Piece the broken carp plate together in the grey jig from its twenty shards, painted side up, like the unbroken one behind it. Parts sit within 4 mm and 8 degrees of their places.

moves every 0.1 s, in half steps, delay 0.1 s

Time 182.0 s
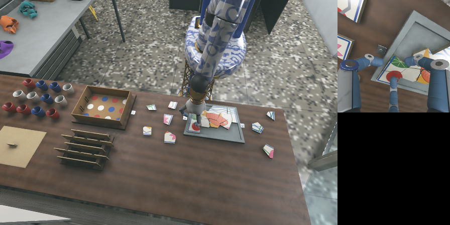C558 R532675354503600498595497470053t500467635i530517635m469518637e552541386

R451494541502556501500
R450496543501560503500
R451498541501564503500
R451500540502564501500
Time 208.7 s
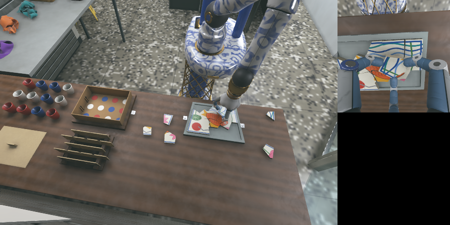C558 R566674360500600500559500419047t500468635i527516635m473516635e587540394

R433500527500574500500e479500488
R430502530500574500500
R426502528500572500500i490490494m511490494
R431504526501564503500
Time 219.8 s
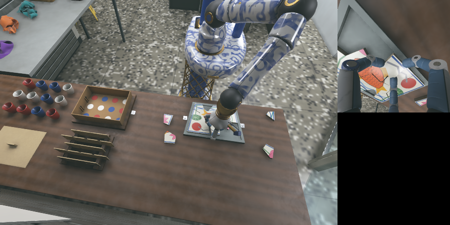C558 R557677335501600499401501484043t500470634i525514632m474515633e600564383

hold
R497504501t500509496i488495495m511493495
R497508503501502498500
R497510503
R500508500
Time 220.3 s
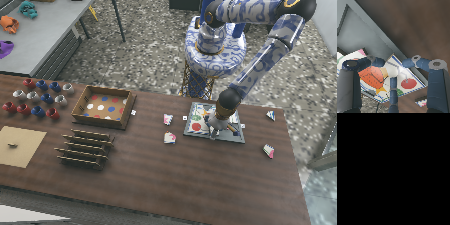C558 R557678336502600500401502485043t500470634i525514633m474514633e599564382

R500506500
R500506500
R498506504
R498504505
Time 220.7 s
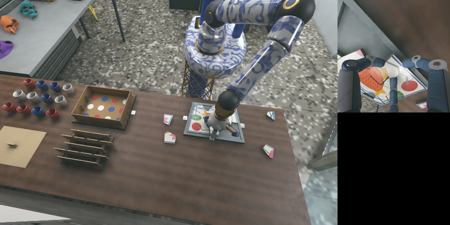C558 R557680336502600500401502485043t500470634i525514633m474514633e599565381

hold
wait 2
Rt500505497i493497497m507496497
Rt500501500i499500500m501499500
Rt500499500i501500500m499500500
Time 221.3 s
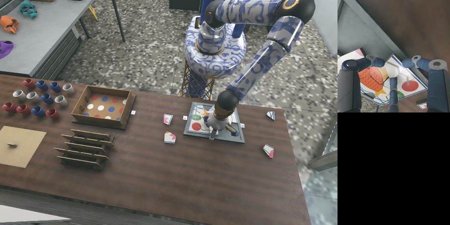C558 R556680336502600500401502485043t500470633i525514633m474515633e599565381

Rt500498500i501501500m499501500
Rt500498500i502501500m499501500
Rt500497500i502501500m498501501
Rt500497501i503502502m497502502
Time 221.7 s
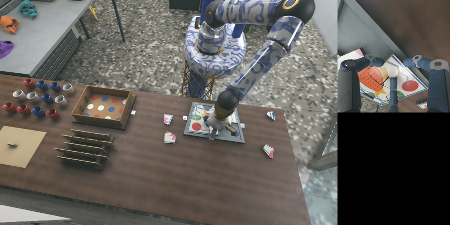C558 R556680336502600500401502485048t500467634i527516633m472516634e599565381

Rm498501502
Rt500499501
Rm498501502
R500500500
hold
R500500500m497502501
Rm497502501
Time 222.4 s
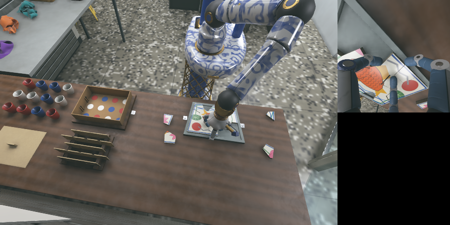C558 R556679336502600500401502485053t500465635i529517635m470517635e599565381

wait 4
R500494500t500499502i502501503m496502504
R496486500500498500500m496503505
R481478498m498502503
R463476494500494500500m502499499
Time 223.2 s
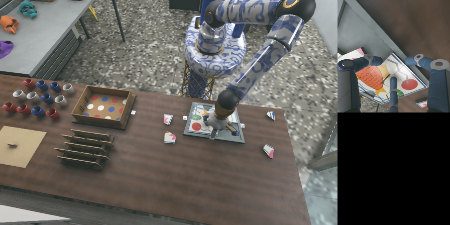C558 R555677336502600500401502484058t500464637i531518638m466520639e598563382

R435482488502480501500
R408490485502466501500e442506467
R390496481500456500500e428512461
R381498481499448502500
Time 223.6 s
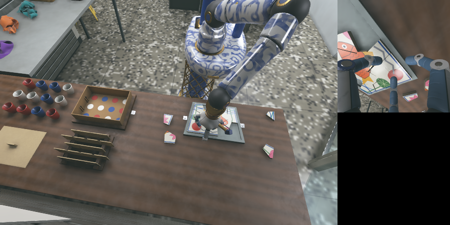C558 R538674333502600500407502463057t500464637i531518638m468518637e587564376

R379500481499446502500
R384502480501448503500
R394506483499456502500e419524475
R412510487499464502500
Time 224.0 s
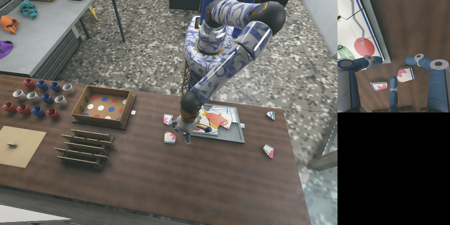C558 R513675329500600500426501432057t500464637i531518638m468518637e568568369

R439516490499478502500
R466520493500488500500
R486514498
hold
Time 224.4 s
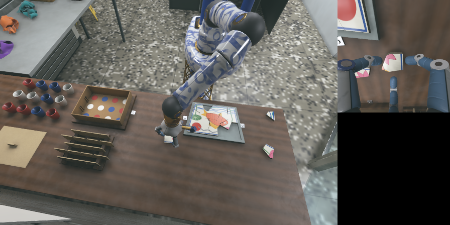C558 R504678328500600501435501424057t500464637i531518638m468518637e560572367

hold
hold
hold
R498512499
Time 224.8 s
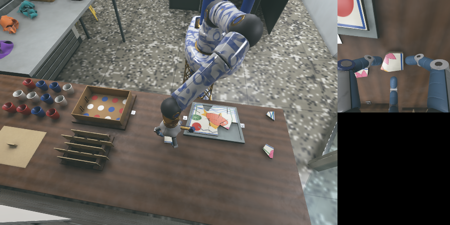C558 R504678328500600500435500424057t500464637i531518638m468518637e560572367

R498526499
R498530499
R499524502
R501512503
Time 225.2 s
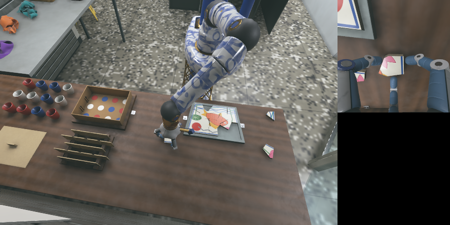C558 R504684328500600500435500424057t500464637i531518638m468518637e559575366

hold
R500500500
hold
Rt500502499i498499497m503498497
R500502500t500505496i496498495m505497496
Ri496498495m505497496
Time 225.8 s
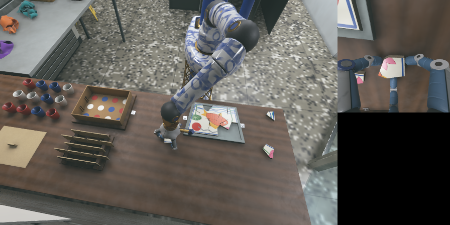C558 R504684328500600500435500424052t500466636i529517635m470517635e559575366

R500502500t500502498i496498497m500500499
Rt500501501i495497499m505497498
Rt500506500i490494497m511494496
Rt500511498i486491495m516491493
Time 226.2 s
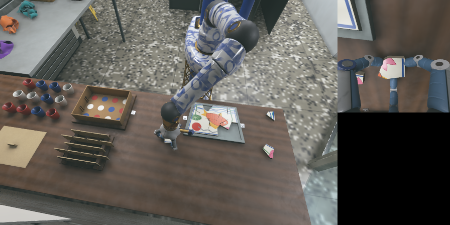C558 R504685328500600500435500424049t500466636i527516634m472516634e559575366

Rt500511496m514492494
Rt500511496
hold
Rm512492495
R502496501
R506480501499502502500
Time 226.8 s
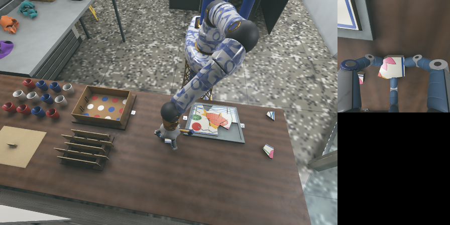C558 R504684328500600500435500424047t500467636i527516634m473516634e559575366

R517460501
R550454505500502500500e547462517
R584458509e569460522
R610472510500504500500e584462527
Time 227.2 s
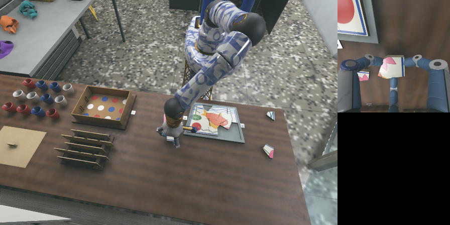C558 R513676329500600500433500425047t500467636i527516634m473515634e568568369

R622484511500504500500e586466532
R627494511501504498500e586476534
R628496512501504498500
R628500512501506498500
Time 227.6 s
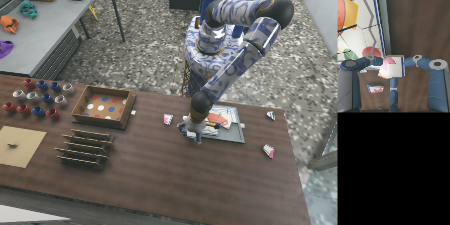C558 R540674331500600500431500427047t500467636i527516634m473515634e586562376

R627502511
R611504511500504500500e566498539
R594506510t500511495i488492494m511491495e558504533
R566510505
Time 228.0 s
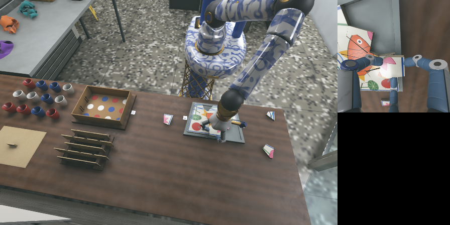C558 R561675333500600500429500430047t500467636i527516634m473515634e600561385

R540512503
R517510501
R506502501
hold
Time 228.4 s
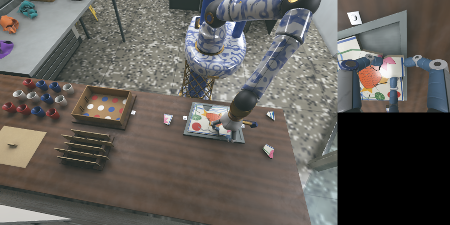C558 R569677334500600500429500430047t500467636i527516634m473515634e603562386

hold
hold
R500502500
R499506502
R499508502
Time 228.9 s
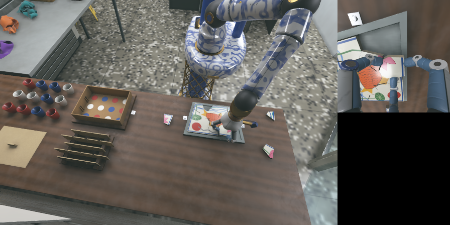C558 R569677334500600500429500429047t500467636i527516634m473515634e603562386

R498506499i489491494
R500504500
R498502504
hold
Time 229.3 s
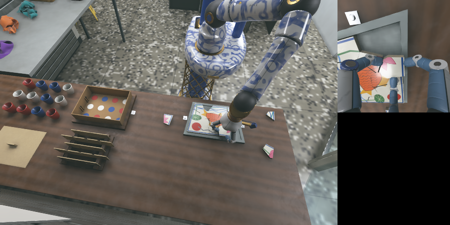C558 R569679334500600500429500429047t500467636i527515634m473515634e602562385

R499500502
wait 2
Rt500512494m510491495
Rt500507497i494495498m505495498
Rt500500501i499500500m501500500
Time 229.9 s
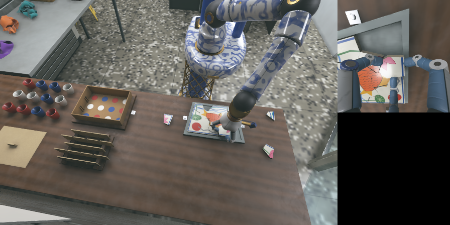C558 R569679334500600500429500430047t500467636i527515634m473515634e602562385

Rt500499501i501500501m500500501
Rt500498502i501501502m499501502
Rt500497503i502501503m499500503
Ri502501504m498501504
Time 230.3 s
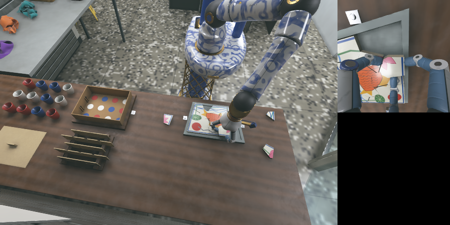C558 R569679334500600500429500430051t500466637i529517636m472516636e602562385

Rm499500503
Ri500500501
Rt500496502
Rt500497501
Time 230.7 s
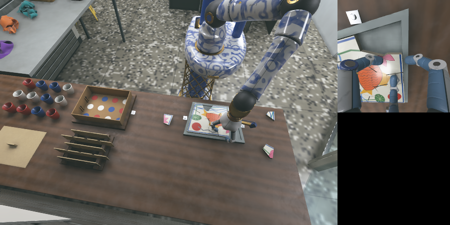C558 R569678334500600500429500430053t500466638i531518639m471516639e602562385

R501502503t500497500m499500500
R501500503t500498500
R500498500t500498500
R500496500
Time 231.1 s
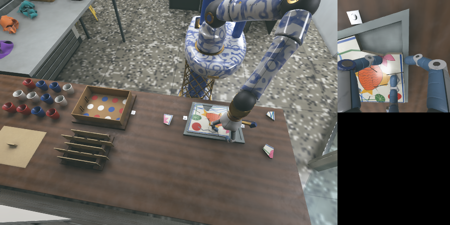C558 R569678334500600500429500429055t500463638i530517639m470516639e602562385

R500496500t500499501i501500500m499501500
Ri501501500
Ri502501500m498502500
hold
hold
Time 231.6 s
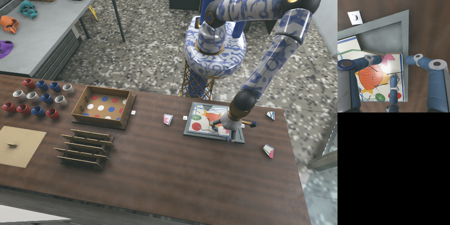C558 R569678334500600500429500430059t500462639i532519639m468519639e602561386

Ri501501500m499501500
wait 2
R500492500t500504496i496498495m504498495
R503486499500498500500t500505496i498499499m502499499
R519486493500492500500t500506498i493496498m507496498
R540488485500484500500t500501498i499499497m501499497
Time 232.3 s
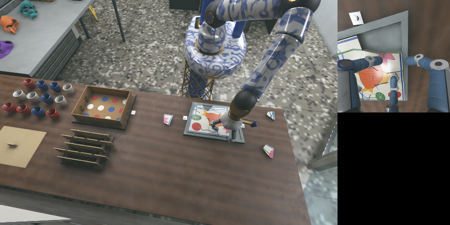C558 R570676334500600500431500428052t500467636i529517637m471517637e603560387

R567492473500472500500t500501500i498498499m502499499e527512514
R587496463500460500500t500503500i493496496m507496496
R602500458500450500500t500499499i501501499m499501499
R610500455500444500500t500500499i499500498m501499498
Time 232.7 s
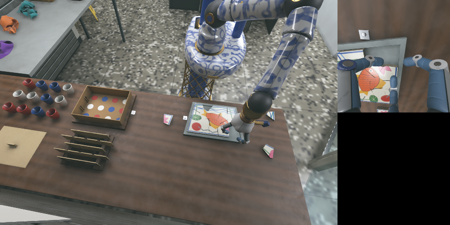C558 R584675328500600500448500415043t500469636i525514634m475514634e608564389

R612502456500442500500t500498498i504502499m496502499e526536501
R612504456500442500500i503501500m497501500
R599510461500452500500
R583514467499462497500
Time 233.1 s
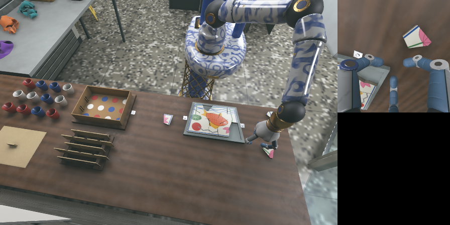C558 R608675319499600500487500401048t500467634i528516633m472516633e613572388

R556518477499476497500
R532520488499488497500
R513514495
hold
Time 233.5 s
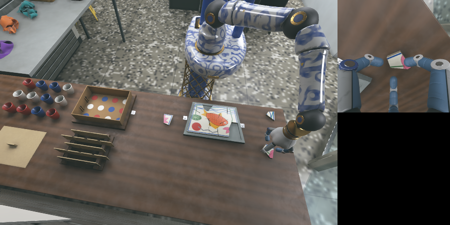C558 R618679315500600500502500400050t500467634i529516634m472516634e613578386

R500500500
R500500500500500500500
hold
hold
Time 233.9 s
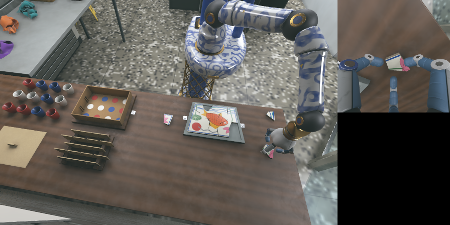C558 R618679315500600500502500400050t500467634i529516634m471516634e613578386

R500512500
R502524501
R502526501
R500522500
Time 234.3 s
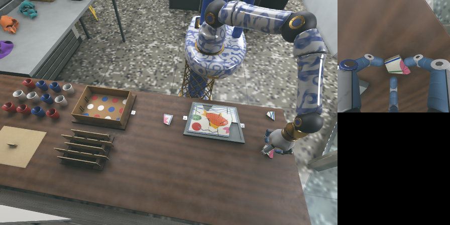C558 R619683315500600500502500400050t500467634i529516634m471516634e613580386

R500512500
hold
hold
hold
Rt500505499i496498499m504498499
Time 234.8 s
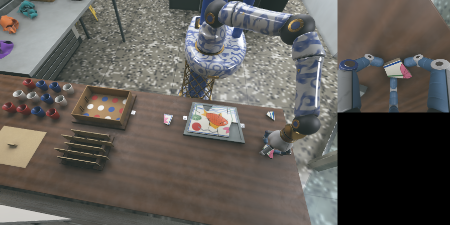C558 R619685315500600500502500400050t500467634i529516634m472516634e613581385

hold
Ri496498499m504498499
Rt500497500i499500499m501500499
Rt500501499i494497497m506497497
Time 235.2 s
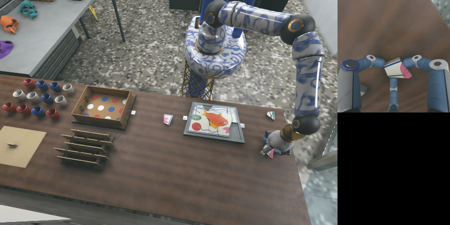C558 R619685315500600500502500400044t500470633i526515633m474515633e613581385

Rt500505497i489494494m511494494
Rt500510496i485492492m515492492
hold
Rm513493493
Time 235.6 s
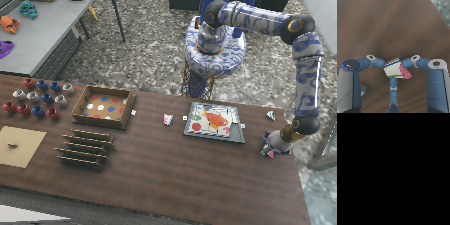C558 R619685315500600500502500400040t500471633i524513632m476513632e613581385

hold
Rt500508496
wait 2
R497482503
R490464507500506500500i487495494e505474513
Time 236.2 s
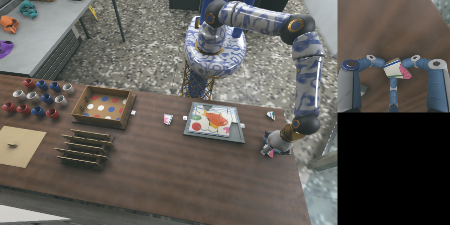C558 R618683315500600500502500400040t500471633i524513631m476513632e613580385

R475456522500522500500
R458462536500538500500
R445472545501550498500
R438482551503556499500
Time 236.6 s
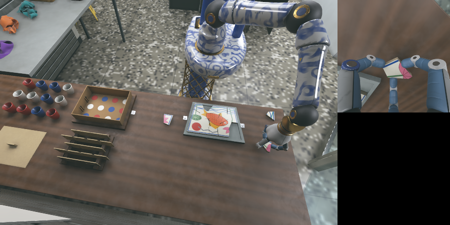C558 R611676321501600500478500402040t500471632i524511631m475513632e614570390

R438490551502560501500e504468521
R437496553502562501500e504474521
R437498553503560499500e500476515
R437500553503558499500
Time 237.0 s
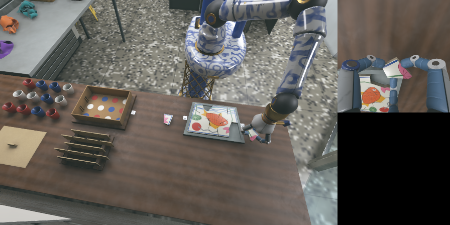C558 R598675332502600501439502421039t500471632i524511631m475513632e614563395

R441502548502550501500i487498494
R450506543502540501500
R462508531500526500500
R476510520500512500500
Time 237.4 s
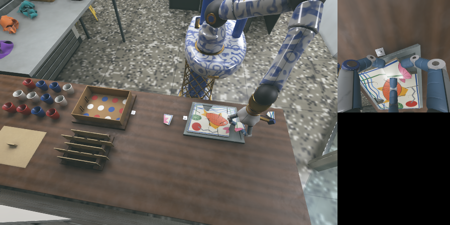C558 R587677342503600501417503444039t500472632i524511631m475514632e612560395

R489508510502504501500
hold
hold
Ri487499494
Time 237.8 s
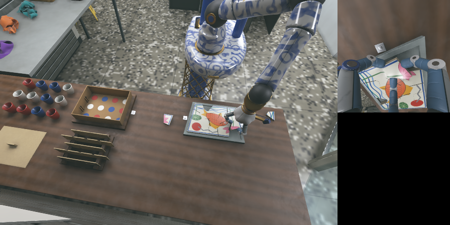C558 R586677342502600502417503444039t500472632i524511631m475514632e612560395

hold
hold
R500500500502504496500
R501502498504514491500
R500506496505516489500
